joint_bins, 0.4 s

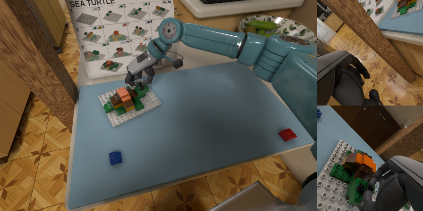R joints 89 39 -78 82 103 -58 -45, 603 -134 66, 6 4 -100, 21 98 5, 4, tips 18 33 106, 19 59 108, 6 44 63. L joints 106 101 -89 129 90 -55 3, 429 381 135, 0 0 -100, -90 43 0, 16, tips 17 -25 107, 17 -69 108, 7 -43 74. Torso joints 171. Base. Head -24 52. Camera 199 -30 470, 56 -25 -79, -41 -91 0

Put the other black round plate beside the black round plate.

127 128 128 128 128 129 127 0 128 128 128 128 128 128 128 128 128 128 128 128 128 128 128 128 41 128 128 128 128 128 128 128 128 128 128 128 128 128 128 128
